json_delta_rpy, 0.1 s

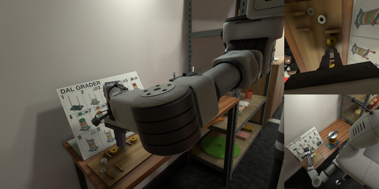R 614 191 34, 0 1 -100, 100 4 0, 14. Base. Camera 175 540 407, 63 -72 -30, -77 -63 -9

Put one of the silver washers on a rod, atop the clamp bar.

{"arm": {"position": {"x": -0.3, "y": -7.1, "z": 17.6}, "rotation": {"roll": 0.0, "pitch": 0.0, "yaw": 0.4}, "grip": 0.07}}
